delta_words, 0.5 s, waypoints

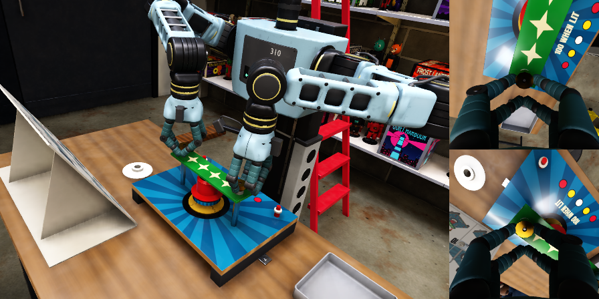R -63 369 641, 0 100 0, 100 0 -9, 19, tips 19 -16 131, 19 18 131, -19 6 127, -19 -5 127. L 86 369 513, 0 100 0, 49 0 87, 20, tips 18 18 130, 19 -17 130, -19 -7 126, -19 5 126. Base. Camera 534, 5 49 87, 99 -10 0

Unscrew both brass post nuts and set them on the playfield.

R right 19 up 1 away 12 ccw 73 close 15t500518492i500474488m500486492r500514492 L left 3 up 2 away 22 ccw 73 close 15t500484494i500523489m500510495r500490495 B500500500
